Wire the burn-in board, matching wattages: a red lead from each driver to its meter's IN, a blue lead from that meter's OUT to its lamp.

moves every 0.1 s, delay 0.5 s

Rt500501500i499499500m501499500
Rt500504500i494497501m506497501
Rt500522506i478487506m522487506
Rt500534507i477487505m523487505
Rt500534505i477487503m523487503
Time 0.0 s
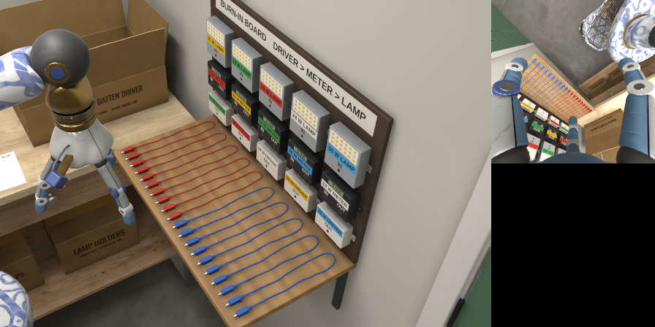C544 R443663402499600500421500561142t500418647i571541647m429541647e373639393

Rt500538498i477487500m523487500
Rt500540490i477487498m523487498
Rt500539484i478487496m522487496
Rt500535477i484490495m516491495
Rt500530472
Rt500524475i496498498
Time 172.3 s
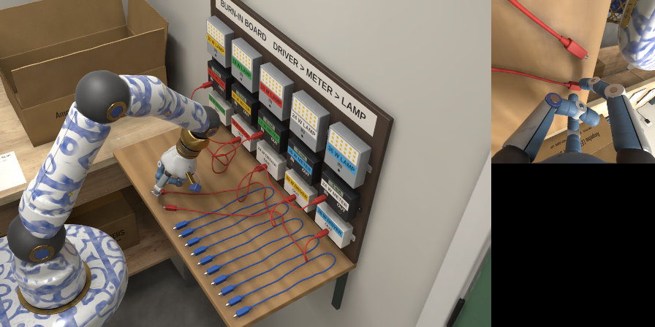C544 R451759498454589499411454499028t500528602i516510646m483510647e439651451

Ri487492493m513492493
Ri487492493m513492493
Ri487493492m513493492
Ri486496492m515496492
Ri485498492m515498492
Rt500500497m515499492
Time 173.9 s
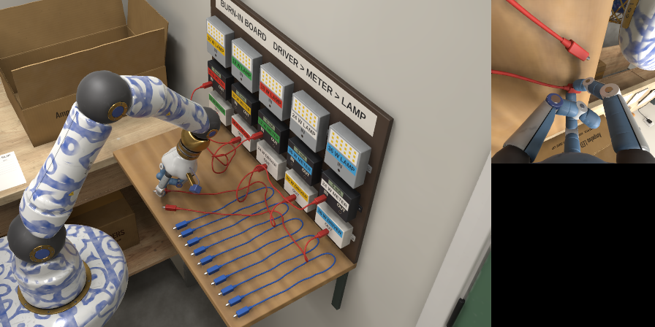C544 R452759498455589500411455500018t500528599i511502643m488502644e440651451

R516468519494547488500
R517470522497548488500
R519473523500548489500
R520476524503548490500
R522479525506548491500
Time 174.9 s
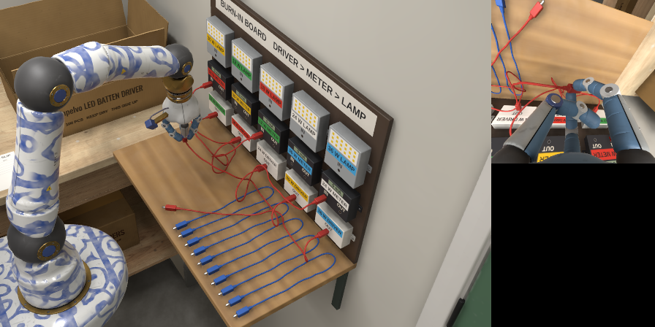C544 R466727515502599515482485597018t500528599i511502643m488502644e417641445

R524506522517533495500
R518508515513524497500
R512507509509515498500
R506504503505508499500
hold
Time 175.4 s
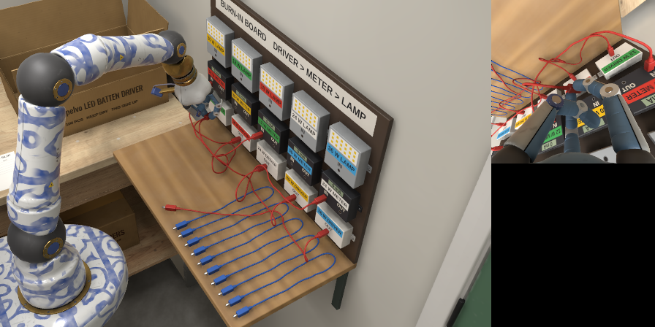C544 R480721530531592524554462575018t500528599i511502643m488502644e416642450

R500500499501500499500
hold
hold
R505500503500502500500
R509500507500503500500
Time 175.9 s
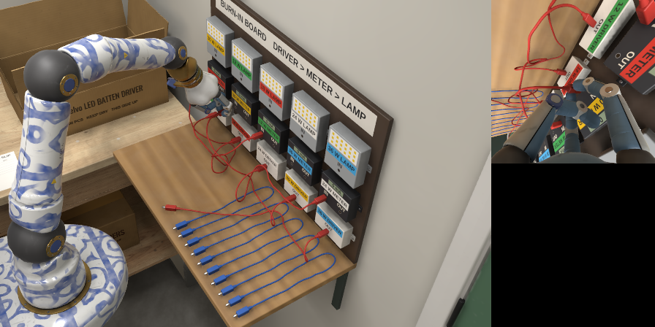C544 R487724536543586527573450546018t500528599i511502643m488502644e417644455

R510500508
R509500506499501499500
R507501505493500496500
R506501506490500493500
R506501505497500498500
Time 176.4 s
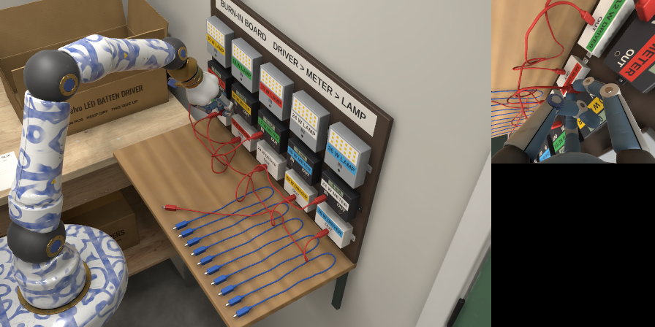C544 R489724536544586527573449545018t500528599i511502643m488502644e417644456

R506501502509500505500
R507501499515500509500
R506500499515500509500
R504500501504500502500
R502501502493500495500
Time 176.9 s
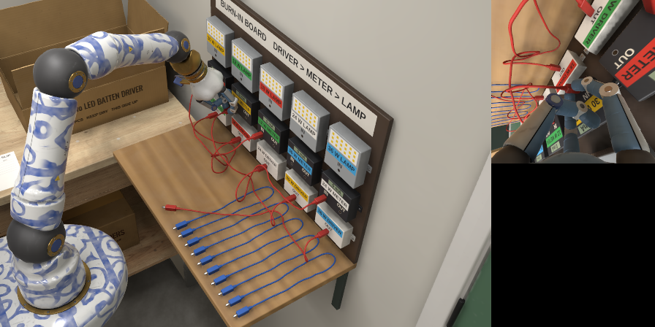C544 R492724539548585519571449549018t500528599i511499642m488500642e418647462

R501501503492500495500
hold
R503500501499500499500
hold
hold
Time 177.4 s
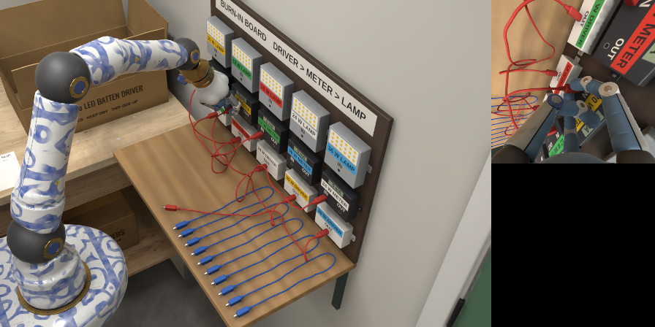C544 R493724539541586531575449541018t500528599i511497641m488499642e421645457

Rt500500502i501503500m500503499
Rt500500503i506504499m494504499
Rt500500501
R501501500t500499498i506504499m494504499
Ri507506503m494506502
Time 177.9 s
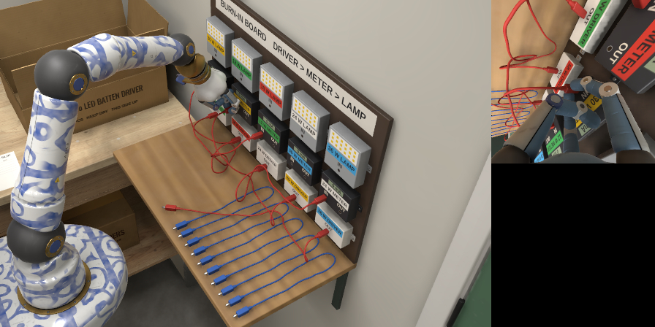C544 R493724539544586526573449544018t500528599i511498641m488499642e420646460

Ri502506504m499505504
Ri497504503m504503503
Ri496503502m504502502
Rt500501501i498502503m502502503
Rm500501502
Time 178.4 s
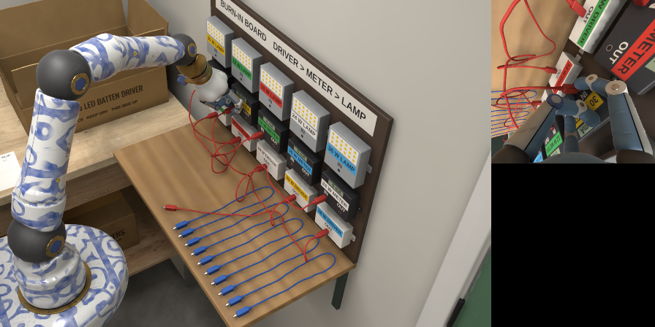C544 R493724540544586526573449544026t500528600i517502640m482503641e420646460

Rt500501502i500503503
Ri501505503m500502501
R500500500500499501500t500500502i502507503m500501501
R497495497497496503500i503508502m500501500
R494490495493490503500i504509501
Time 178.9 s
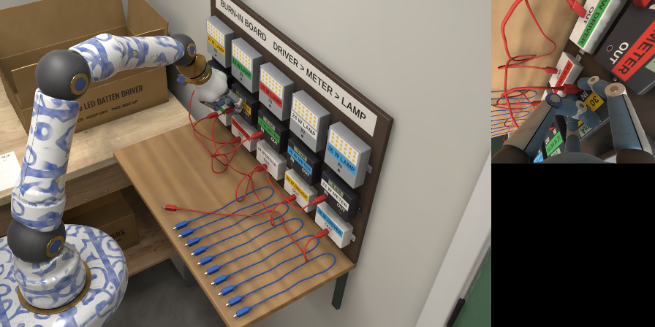C544 R493724539544586526573449544027t500528600i516508645m483509646e420646460

R492487494488478498500i504506499
R492486493484467492500i501498498
R491487493481457487500i499495499
R490490492478450484500i498495499
R492494493476447483500
R494497495475447483500i498498500
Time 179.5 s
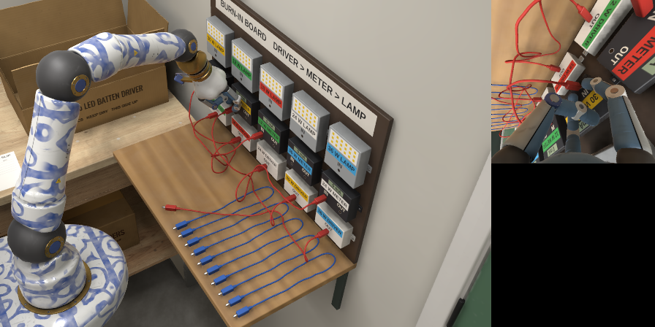C544 R491722538539588525569453555032t500528602i518515648m483510646e420646459

R497499497475447483500i499499500
R499499499475447482500
R501500500475447482500
R502501502474448482500
R503503503474448481500
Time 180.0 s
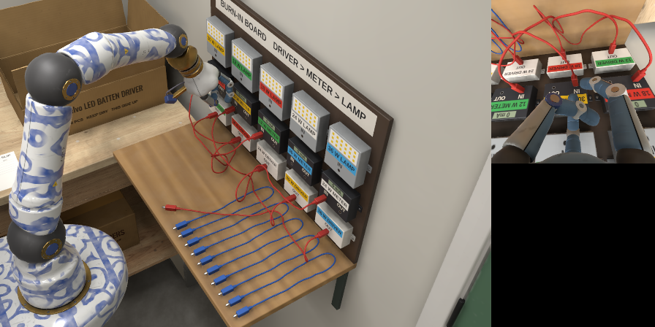C544 R487717534541587526491475596029t500528602i517511646m483510646e419643452

R504506504474449481500
R504510504475451482500
R505513505477455484500
R505514504482464487500
R504513504487474490500
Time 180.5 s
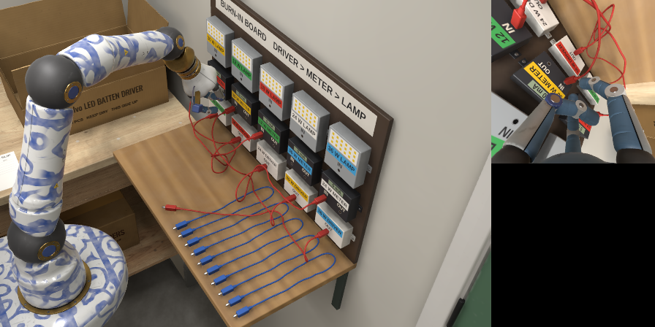C544 R487717534543586527416528546029t500528603i517510647m483510646e420642449

R502508502493486494500
R501503501
R500500500
hold
Ri494496501m507496501
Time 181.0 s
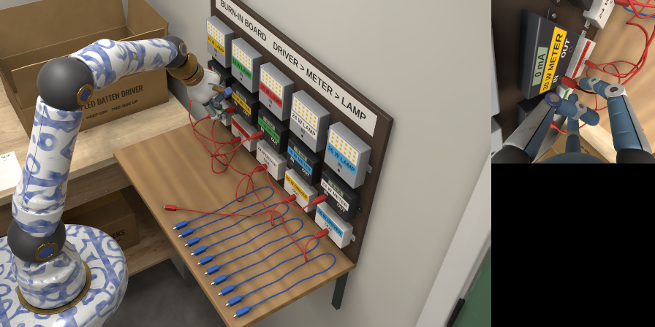C544 R489723537545584529424554463029t500528603i517510647m483510646e424644450

Ri487492493m513492493
Ri486492493m514492493
Ri487492492m513492492
Ri486494492m514494492
Rm514495492
Ri486495492
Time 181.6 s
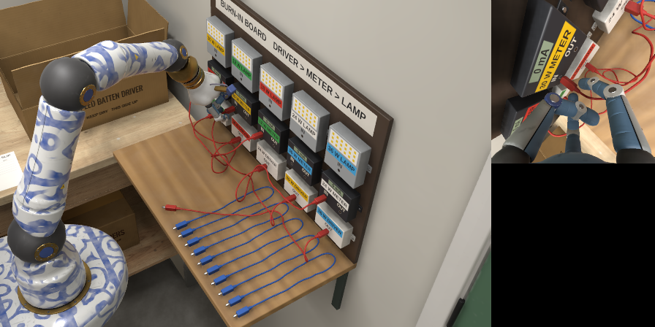C544 R490724537546584530430555455024t500528602i514508647m486508647e425644451

Rt500500497m513496492
R502500501500500500500
hold
hold
hold
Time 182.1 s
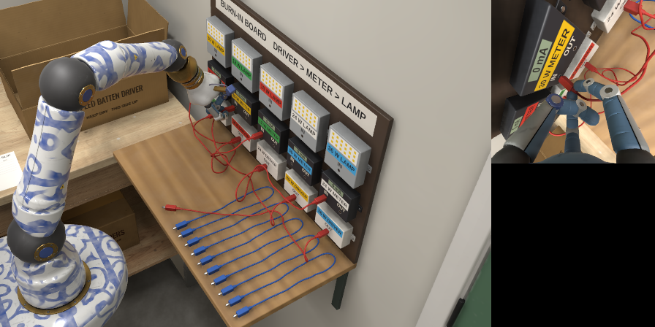C544 R489724537546584529430555455016t500528602i510504644m491503643e425644451

R503499501
R505499502
R508499503
R510499505500500500500
R511500506t500500502
R511500505t500499500i489493494m513492492
R507500503m511493493
R504500501i489490493m511491493
hold
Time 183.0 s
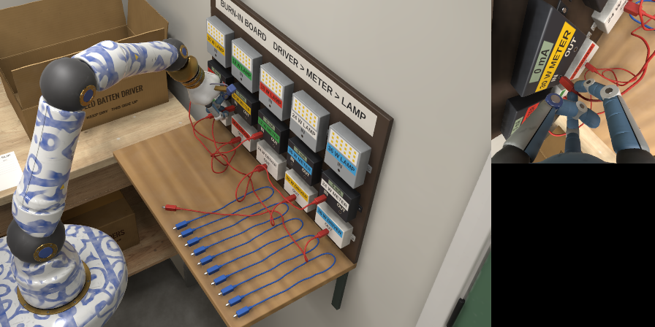C544 R490724537546584529429554454017t500528600i510505644m491505643e425645451

Ri490490493
hold
hold
Rt500501502i505503500m497502499
Ri506504499m494504499
